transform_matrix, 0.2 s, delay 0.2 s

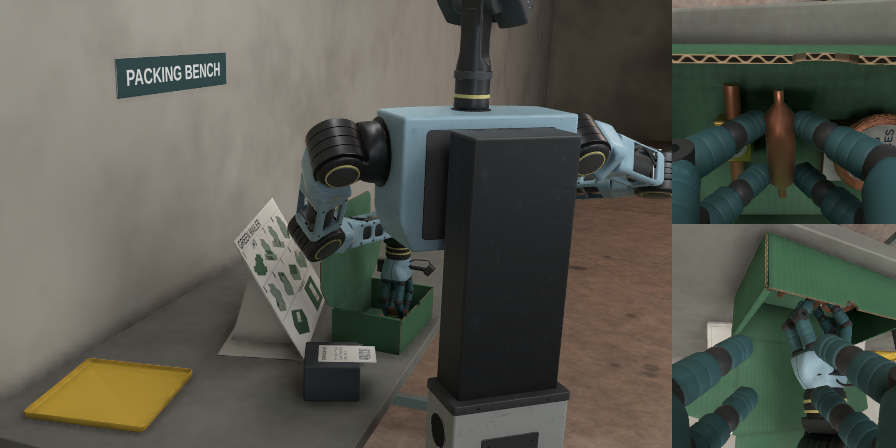R 454 -207 972, 17 72 -68, -97 24 2, 35, tips 19 -26 131, 19 26 131, -19 25 131, -19 -25 131. L 441 -31 831, 0 0 -100, -76 65 1, 12, tips 19 11 131, 19 -17 131, -19 -15 131, -19 13 131. Base. Camera -1135 599 1493, 92 -28 -26, -29 -96 2
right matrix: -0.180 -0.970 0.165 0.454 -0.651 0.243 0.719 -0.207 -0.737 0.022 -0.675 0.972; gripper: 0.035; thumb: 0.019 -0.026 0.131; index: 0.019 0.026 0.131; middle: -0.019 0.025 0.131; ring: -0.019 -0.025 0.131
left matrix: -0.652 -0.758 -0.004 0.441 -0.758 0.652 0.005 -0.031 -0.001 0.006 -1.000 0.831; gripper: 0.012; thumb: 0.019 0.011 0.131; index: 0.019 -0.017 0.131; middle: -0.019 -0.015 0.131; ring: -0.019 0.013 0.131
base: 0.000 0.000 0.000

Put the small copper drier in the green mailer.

right thumb: 0.019 -0.025 0.130
left matrix: -0.651 -0.759 0.004 0.440 -0.759 0.651 -0.004 -0.029 0.001 -0.006 -1.000 0.801; gripper: 0.000; thumb: 0.019 -0.003 0.124; index: 0.019 0.008 0.119; middle: -0.019 0.009 0.119; ring: -0.019 -0.010 0.119
